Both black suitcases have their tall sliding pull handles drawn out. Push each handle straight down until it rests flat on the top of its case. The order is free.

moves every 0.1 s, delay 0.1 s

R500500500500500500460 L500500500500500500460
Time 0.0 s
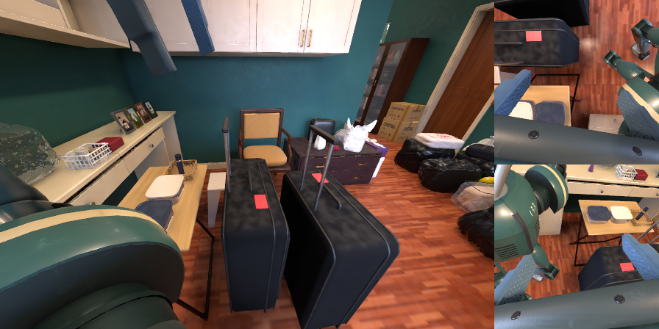C529 R559491276417553518496461592110e619522223 L485494308526595518485522404110e410486290

R500500503500501500460 L500501503500499500460
R501501507499503501460 L500501507500497499460
R501503515499507501460 L500503515501494497460
R502506524498511502460 L500505523501491496460
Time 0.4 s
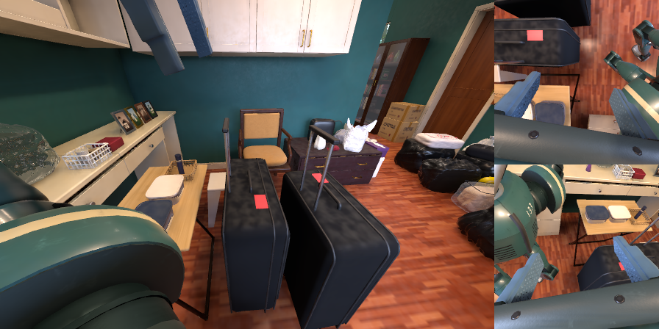C529 R559491278417552520499462593085e619522223 L485494310526595519488522403084e410486290

R503508533498514503460 L500508531501488495460
R505509539497517504460 L500509538501486494460
R505510542497518504460 L500510541502485493460
R505510542497518503460 L499510541502484493460
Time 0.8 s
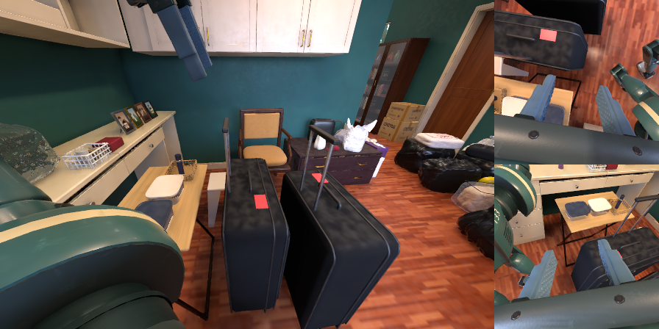C529 R561494292421550536520466592049e619523224 L485497324529592525507524403048e408489293

R505511542497519503460 L499511540502484493460
R505511541497519504464 L499511541502484493465
R505511541497519504500 L500511540503484493500
R506511541497519504500 L499511540503484493500
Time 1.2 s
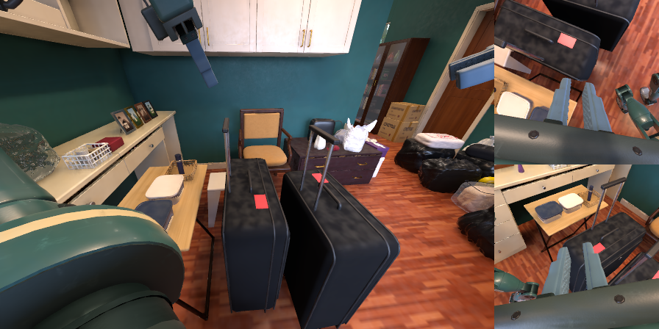C529 R562499309430549553545472585013e618523226 L484502341532588534531525408012e407492296

R506512541497519504500 L499512540502484493500
R507512540497519504500 L499512541502484493500
R506512540497519503500 L499512541502484494500
R506512540497519503500 L498512540502484493500
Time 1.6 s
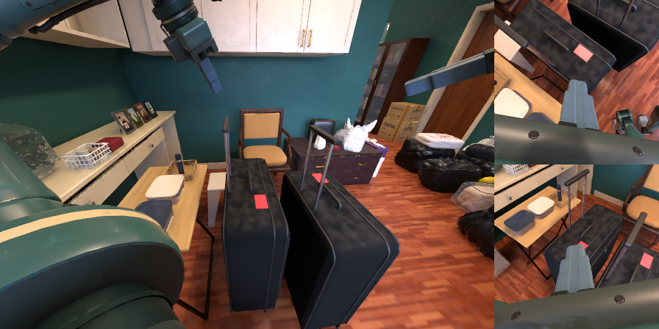C529 R565504326444548567567479571000e615522230 L484507358531584544553523419000e407494299

R506513540497519504500e490490511 L498512540502484493500
R507514539497519504500 L498513540502485493500
R507514538497519504500 L499513539502485494500
R506515539497519504500 L498514539502484493500
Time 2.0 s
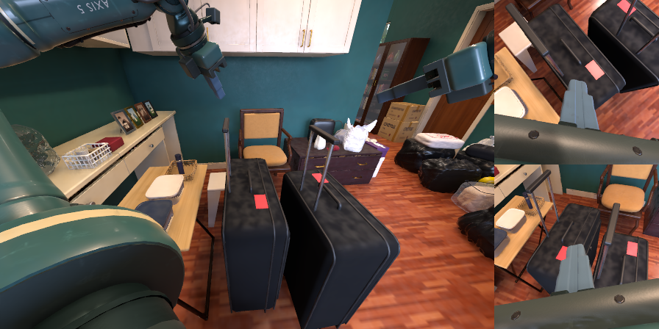C529 R567510343461549578585485551000e611518236 L483512375528580553572519433000e410494303

R506515539497519503500 L498514539502484493500
R507515538497519503500 L497514539502484493500
R507516537497519504500 L497515539502484493500
R507517537497519504500 L497516539502484493500
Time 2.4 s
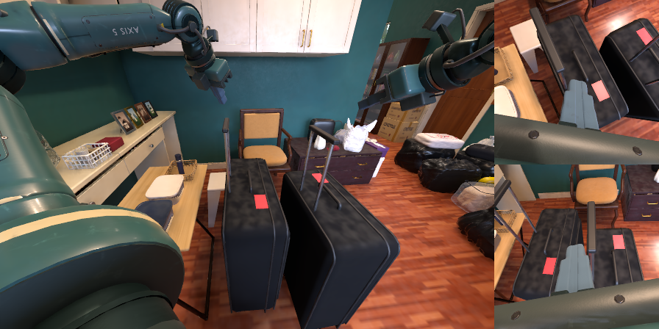C529 R570517359480552583596492528000e603515244 L482518391523576561587512452000e414493307

R507518536496519504500 L497517538502484493500
R507519535496519504500 L497518537503484493500
R506519531497517503500 L498517532502485494500
R505517525498514502500 L498515526502488495500
